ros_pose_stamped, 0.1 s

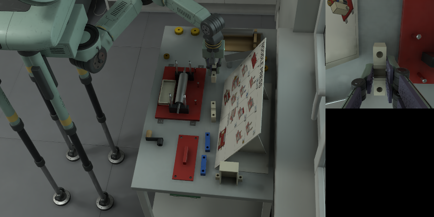R 698 104 69, 0 0 -100, -100 -1 0, 18. Base. Camera 840 -1179 1560, -17 57 -80, 98 15 -11
pose: {position: {x: 0.6978, y: 0.1044, z: 0.0692}, orientation: {x: 0.712, y: -0.702, z: 0.001, w: 0.002}}
gripper: {position: 0.0175}
base: {forward: 0.0000, left: 0.0000, turn_left: 0.000}

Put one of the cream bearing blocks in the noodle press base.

pose: {position: {x: 0.6862, y: 0.1032, z: 0.0892}, orientation: {x: 0.762, y: -0.648, z: 0.001, w: 0.002}}
gripper: {position: 0.0083}
base: {forward: -0.0002, left: 0.0002, turn_left: 0.000}
